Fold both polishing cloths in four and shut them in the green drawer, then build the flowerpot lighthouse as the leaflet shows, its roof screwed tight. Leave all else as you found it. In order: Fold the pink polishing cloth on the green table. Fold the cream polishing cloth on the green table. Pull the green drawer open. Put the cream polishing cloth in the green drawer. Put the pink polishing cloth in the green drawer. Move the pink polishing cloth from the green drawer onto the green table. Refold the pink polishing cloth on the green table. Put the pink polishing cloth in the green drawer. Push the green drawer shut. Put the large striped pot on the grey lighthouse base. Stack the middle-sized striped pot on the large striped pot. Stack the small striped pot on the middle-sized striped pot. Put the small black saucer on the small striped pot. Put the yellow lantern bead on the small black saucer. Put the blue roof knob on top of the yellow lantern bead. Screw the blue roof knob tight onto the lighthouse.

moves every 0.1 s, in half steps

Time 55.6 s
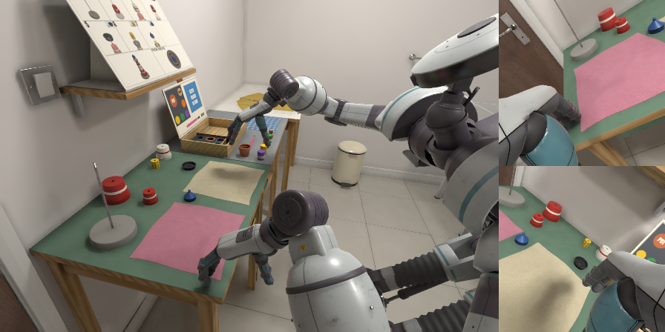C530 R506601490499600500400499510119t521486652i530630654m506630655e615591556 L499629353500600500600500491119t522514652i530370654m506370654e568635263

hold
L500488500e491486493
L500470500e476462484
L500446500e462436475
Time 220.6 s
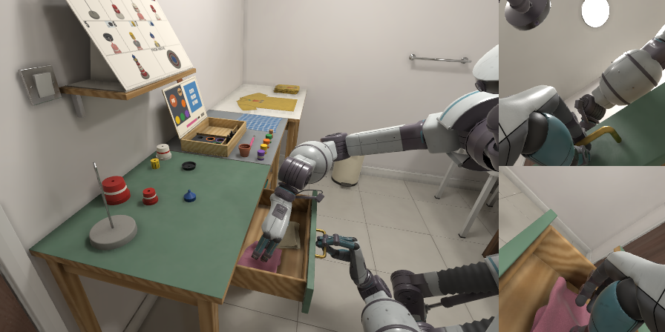C530 R518648394471596506463494407031t521532653i530584654m506584654e601615509 L568656407404482524483598505000t521449653i528437654m506441653e598658288

hold
hold
R504498499497510497500t500499500i500501500m500501500
R508496500496518493500 Lm501505497
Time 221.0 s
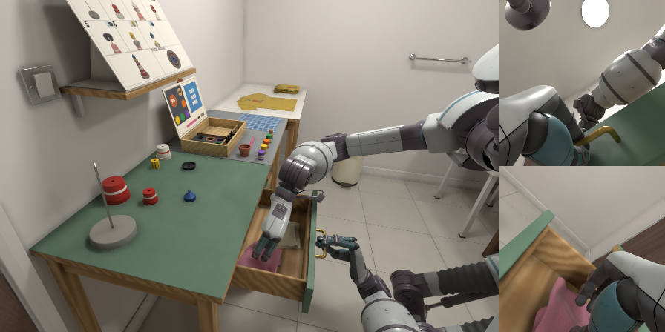C530 R518648394474596506458494409032t521532653i530584654m505584654e602616509 L568656408404482524483598505000t520449653i526436654m505441653e598658288

R510494499496526491500
R512490499493532489500t500499500
R514492498493536489500
R514492498493536489500
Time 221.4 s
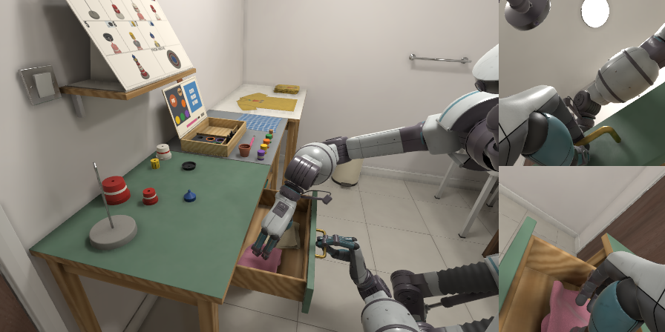C530 R521646394483598506438494422033t521531653i530585654m505585654e602619508 L568656408404482524483598505000t520449653i526436654m506441653e598658288

R514492498493534487500
R512492499493534487500
R512494499495534489500
R512492499495536489500
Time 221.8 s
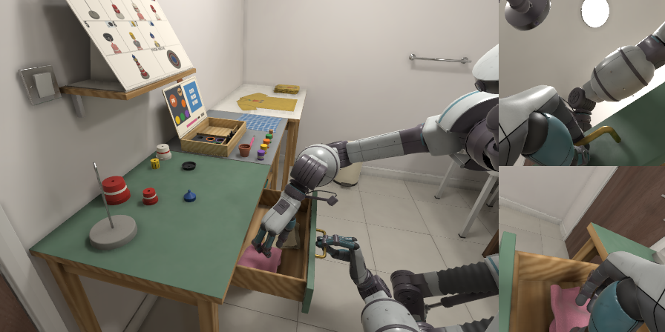C530 R524645394493600503419497441033t521531653i530585654m505585654e603623505 L568656408404482524483598505000t520449653i526436654m506441653e598658288

R512494499494536491500e497510486
R511498501496536493500
R509500502497536495500
R508502500499538496500
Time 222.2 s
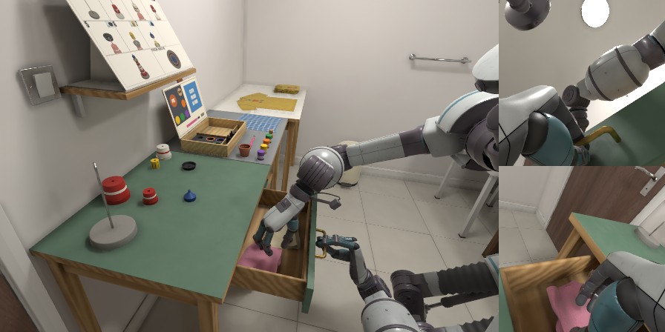C530 R527645394499600500406499465033t521531653i530585654m505585654e602626501 L568656408404482524483598505000t520449653i526436654m506441653e598658288

R506502500500538498500
R506504499500536500500
R504506501502536500500
R504506499502538501500
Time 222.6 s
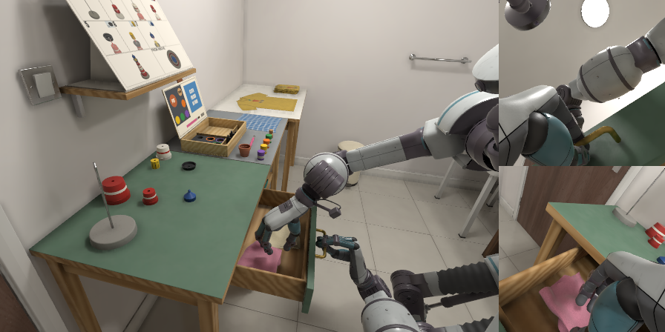C530 R528645394500600499400500493033t521531653i530585654m505585654e601630496 L568656408404482524483598505000t520449653i526436654m506441653e598658288

R504506499502538501500e488512468
R504508499502536500500
R504510501502534500500
R504516499502528500500
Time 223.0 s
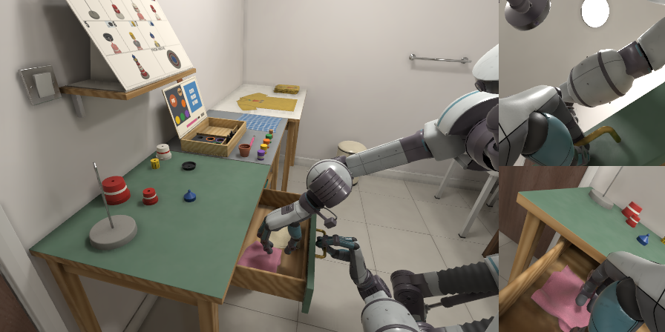C530 R529647394500600499402500520033t521531653i530585654m505585654e600634489 L568656408404482524483598505000t520449653i526436654m506441653e598658288

R502526500502516501500
R502534500502506500500
R502538501e512510505
R500534502
